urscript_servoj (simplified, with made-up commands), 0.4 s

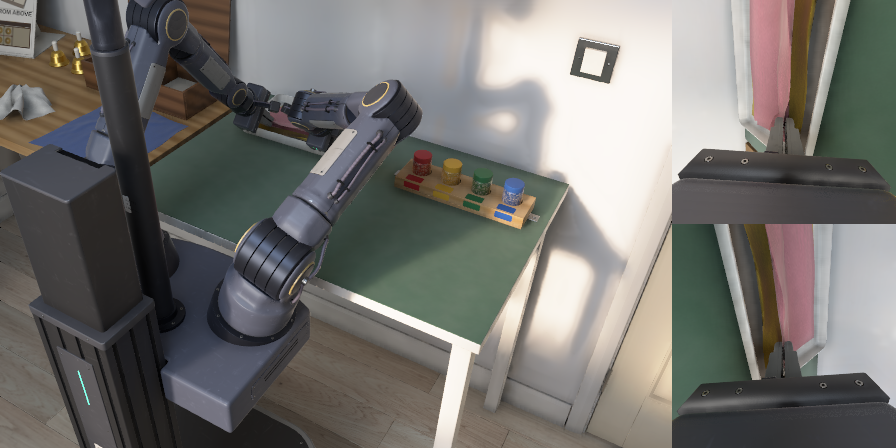R joints 1 58 40 91 -110 54 0, 633 0 39, 71 3 -70, 70 2 72, 2. L joints -28 42 -36 103 -12 -4 -74, 624 205 35, 71 2 -71, -71 -3 -71, 3. Torso joints 436. Base. Camera -648 -713 912, 69 38 -61, 50 -87 2
right: servoj([0.0101, 1.0193, 0.6939, 1.5860, -1.9150, 0.9362, -0.0055])
right: rq_move(250)
left: servoj([-0.4913, 0.7356, -0.6268, 1.7944, -0.2141, -0.0748, -1.2938])
left: rq_move(248)
set_torso([0.436])
set_base([0.000, 0.000, 0.0000])

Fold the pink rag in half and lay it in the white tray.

right: servoj([0.0148, 1.0179, 0.7013, 1.6003, -1.9184, 0.9448, 0.0022])
right: rq_move(220)
left: servoj([-0.4940, 0.7309, -0.6294, 1.8067, -0.2145, -0.0796, -1.2945])
left: rq_move(220)
set_torso([0.435])
